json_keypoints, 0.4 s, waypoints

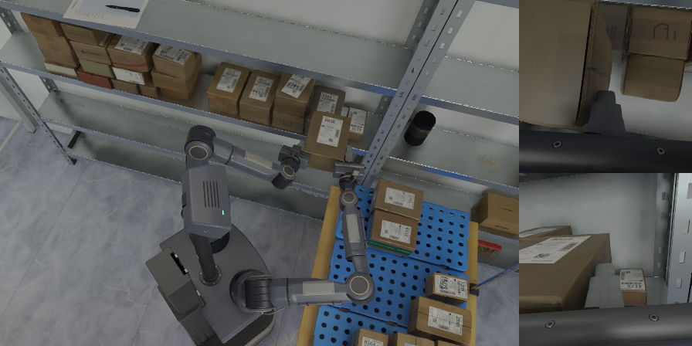R 653 19 1230, 67 74 3, 74 -67 0, 0. L 519 141 1236, 82 46 -35, -50 86 -5, 0. Base. Camera -165 -445 2583, 31 38 -87, 80 -60 2
{"right": {"points": [571.8, -69.2, 1225.9, 645.3, 26.1, 1229.9, 660.1, 12.6, 1230.0]}, "left": {"points": [420.5, 86.7, 1278.0, 513.5, 149.9, 1235.0, 523.6, 132.7, 1236.1]}, "base": [0.0, 0.0, 0.000]}

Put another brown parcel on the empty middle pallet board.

{"right": {"points": [556.5, -58.7, 1230.1, 624.0, 40.8, 1236.4, 639.8, 28.0, 1236.7]}, "left": {"points": [421.2, 76.6, 1281.7, 517.4, 136.4, 1240.7, 526.9, 118.6, 1242.2]}, "base": [-0.1, 0.0, 0.000]}
